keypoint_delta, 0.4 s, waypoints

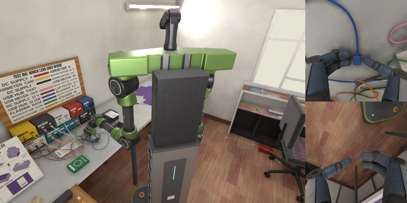R 394 828 1149, 0 100 0, -99 0 -12, 19, tips 0 -19 130, 12 18 130, -12 18 130. L -464 957 978, 3 100 4, -98 4 -19, 24, tips 0 23 128, 12 -19 130, -12 -18 131. Base. Camera 1757, 1 50 86, 100 -2 0

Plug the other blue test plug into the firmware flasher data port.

R501501499495499502504499503t500500501i500500500m500500501 L500506498505500500495500500t500499500i500501500m500501500 B500500499
